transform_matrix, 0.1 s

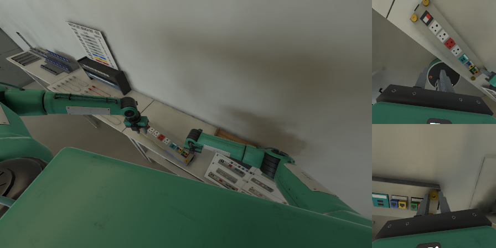R 449 53 55, 0 -1 -100, -6 -100 1, 24. L 428 360 234, 0 -1 -100, 21 -98 0, 32. Base. Head 14 55. Camera 125 20 856, 55 14 -82, 24 -97 0
right matrix: 0.998 -0.062 -0.002 0.449 -0.062 -0.998 -0.010 0.053 -0.002 0.010 -1.000 0.055; gripper: 0.024
left matrix: 0.978 0.207 -0.005 0.428 0.207 -0.978 -0.006 0.360 -0.006 0.005 -1.000 0.234; gripper: 0.032
base: 0.000 0.000 0.000
head: 0.246 0.962

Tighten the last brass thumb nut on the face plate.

right matrix: 0.923 -0.384 -0.007 0.450 -0.384 -0.923 -0.009 0.053 -0.002 0.011 -1.000 0.055; gripper: 0.016
left matrix: 0.978 0.207 -0.004 0.428 0.207 -0.978 -0.005 0.360 -0.005 0.004 -1.000 0.234
